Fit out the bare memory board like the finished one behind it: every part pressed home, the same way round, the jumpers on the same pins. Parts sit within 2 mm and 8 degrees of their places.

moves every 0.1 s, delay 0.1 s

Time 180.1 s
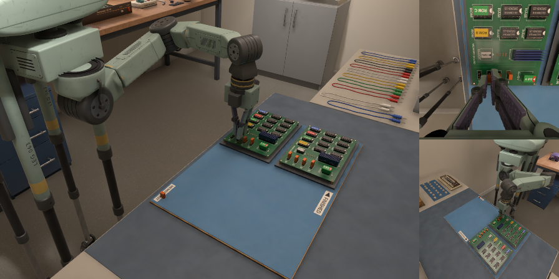C535 R520632450500600500582500443006e463582519

hold
hold
R500501500500500500510
R500501500500500500504
hold
hold
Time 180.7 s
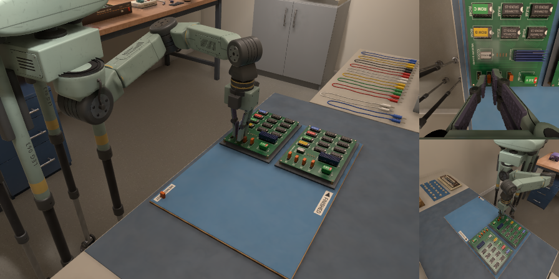C535 R520632450500600500582500443014e463582519

R500494499
R500483499
R495478495500504500506
R487482486500511500500
R477489473500520501500
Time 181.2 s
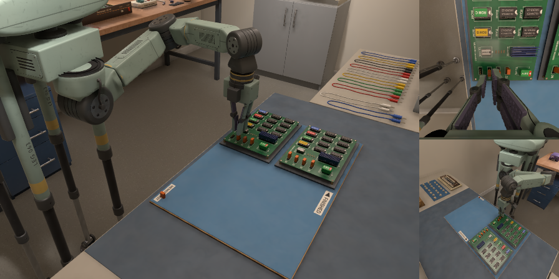C535 R519626448500600500579500439013e463580518

R468494463500527501500
R462498456500532500500e517503488
R458500453500535500500e522505484
R457503451500536501500
R457504452500535501500
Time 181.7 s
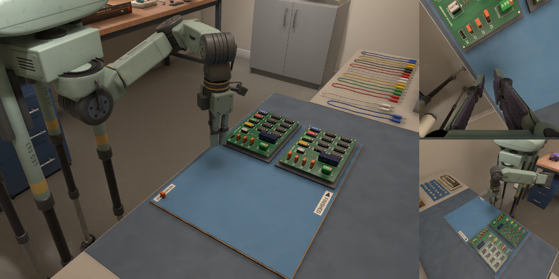C535 R500624428501600501537500407018e470579512

R457506451499536501500
R457507451499536501500
R459509454499534501500
R462510457500531500500e530504455
R470512465499525500500
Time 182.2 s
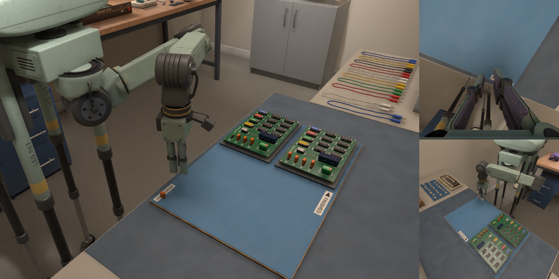C535 R478627403500600501474501403018e485579494

R478513474499519501500
R487510485499511501500
R494505493
R499501499500501500500
hold
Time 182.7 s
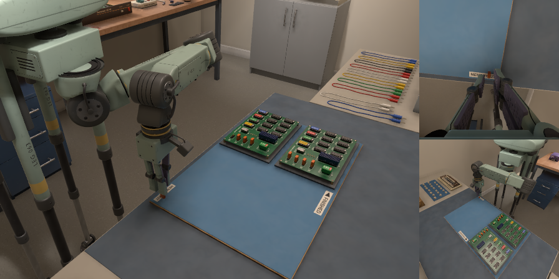C535 R469632393500600500452500412018e493581480

hold
R500509500499504500500
R499517500499508500500
R499516500500506500500
R500510500
hold
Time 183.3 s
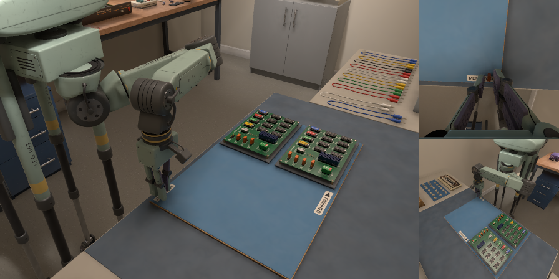C535 R469637393500600500446500416018e494584480

hold
hold
R500500500500500500482
hold
hold
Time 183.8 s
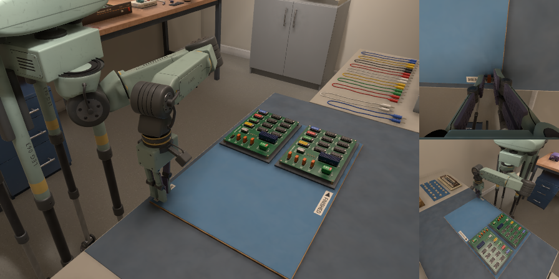C535 R469638393500600500445500416015e494584480

hold
hold
hold
hold
hold
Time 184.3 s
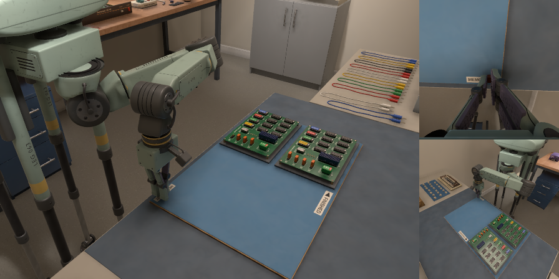C535 R469638393500600500445500416006e494584480

hold
hold
R500489500
R501479502500499500500
R508477511500493500500
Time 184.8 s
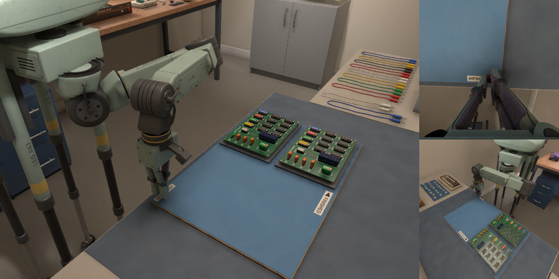C535 R469635393500600500445500416006e494584480

R517482522500484500500
R527486535500475501500
R533489543500469501500e472501547
R538490549500464500500e467502549
R539492551501463500500
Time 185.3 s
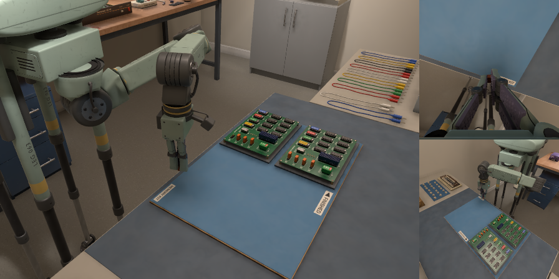C535 R482627409499600499482499402006e485581496

R539495552501463500500
R540496552501462499500
R541497552501461499500
R540499551501462500500
R537502548501465500500e479501516
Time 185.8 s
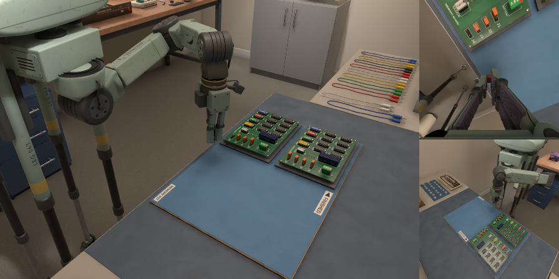C535 R503624436499600499549500413006e466580516

R532504542501470499500
R525507532501477499500
R518509522501484499500
R509506510501492499500
R503502503
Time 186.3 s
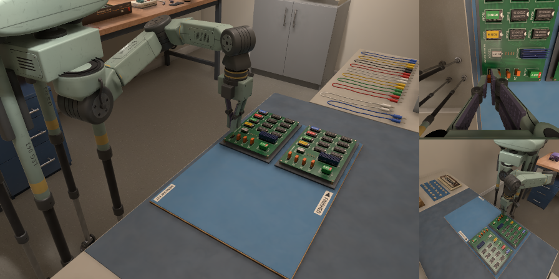C535 R516627454500600500581500442006e459581522

hold
hold
R500505499
R500510499
R500510499
R500507500
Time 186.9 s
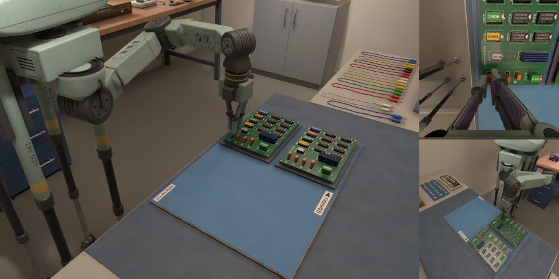C535 R516629454500600500582500443006e458582522

R500506500
R500507500
R500505500
hold
hold
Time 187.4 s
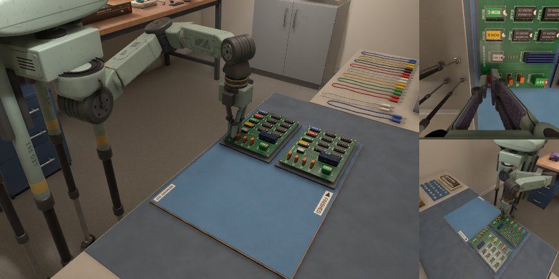C535 R516632454500600500582500443006e459583522

R500501500500500501510
R500501500500500501504
R500501500
hold
R500494500
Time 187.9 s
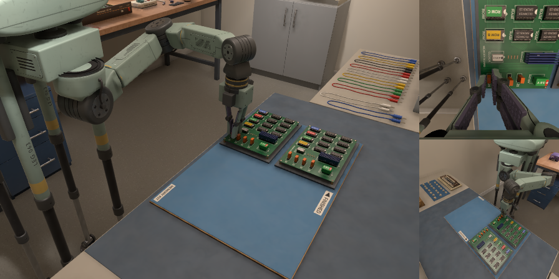C535 R516633454500600500582500443010e459583522

R500483500
R499477501500500500540
R497480503500500500540
R494484506500500500540
R492484509500500500540
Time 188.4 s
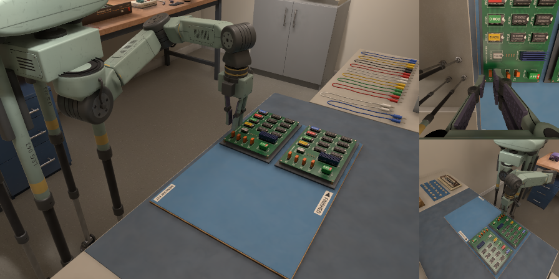C535 R516624455500600500582500442020e458580522

R490483511500500500540
R490483511500500500540
R490484511500500500540
R489485512500500500540
R489486512500500500540
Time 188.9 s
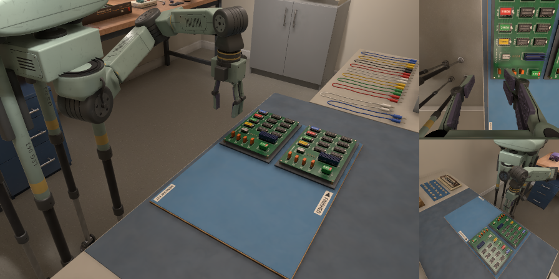C535 R510616461500600500582500443063e451577524

R489487511500500501540
R490488510500500501540
R491491510500500500534
R492494508
R494498506
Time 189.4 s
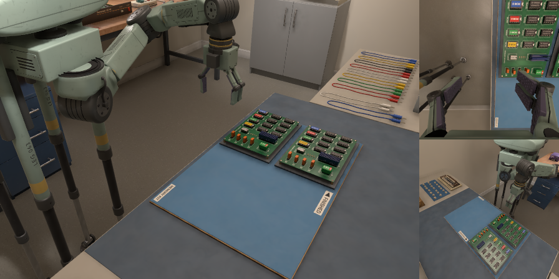C535 R505610466500600500582499442107e444575527

R497500503
R499501502
hold
hold
hold
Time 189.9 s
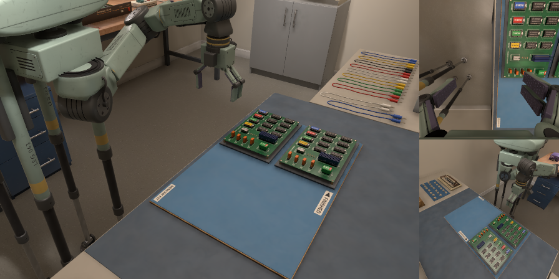C535 R504609468500600500582500442119e442576528

hold
hold
hold
hold
hold
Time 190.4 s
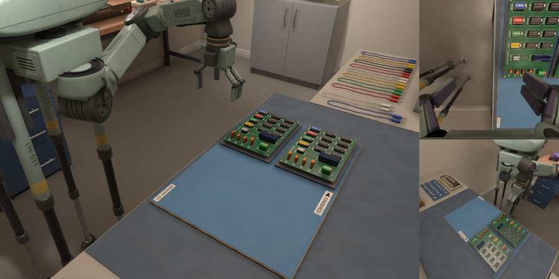C535 R504609468500600500582500442119e442576528

done
